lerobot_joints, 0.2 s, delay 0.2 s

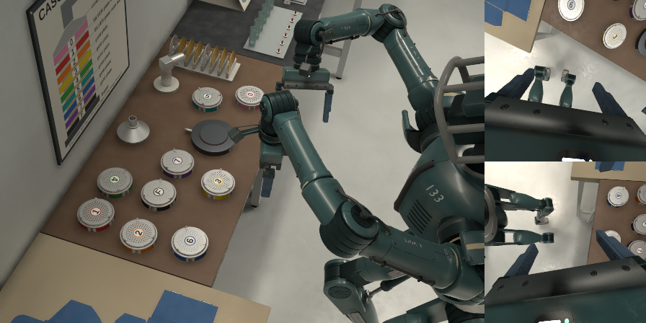R joints 121 67 -100 109 -49 85 -52, 388 -221 1076, -4 50 -87, 100 10 1, 110. L joints 114 4 -94 70 -67 96 -114, 472 -30 1070, 0 0 -100, 0 -100 0, 110. Torso joints 337. Base. Camera 573 902 2141, -3 -67 -74, -99 -5 9
{"right_j1.pos": 120.7, "right_j2.pos": 67.3, "right_j3.pos": -100.0, "right_j4.pos": 108.6, "right_j5.pos": -49.2, "right_j6.pos": 84.7, "right_j7.pos": -51.5, "right_grip.pos": 100, "left_j1.pos": 113.9, "left_j2.pos": 4.4, "left_j3.pos": -93.8, "left_j4.pos": 69.8, "left_j5.pos": -66.9, "left_j6.pos": 96.4, "left_j7.pos": -114.1, "left_grip.pos": 100, "t1.pos": 336.9, "forward.pos": 0.0, "left.pos": 0.0, "turn_left.pos": 0.0}

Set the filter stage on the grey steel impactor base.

{"right_j1.pos": 120.7, "right_j2.pos": 67.2, "right_j3.pos": -100.0, "right_j4.pos": 108.4, "right_j5.pos": -49.1, "right_j6.pos": 84.8, "right_j7.pos": -51.6, "right_grip.pos": 100, "left_j1.pos": 113.9, "left_j2.pos": 4.3, "left_j3.pos": -93.8, "left_j4.pos": 69.6, "left_j5.pos": -66.9, "left_j6.pos": 96.5, "left_j7.pos": -114.2, "left_grip.pos": 100, "t1.pos": 336.9, "forward.pos": 52.8, "left.pos": -49.0, "turn_left.pos": 0.2}
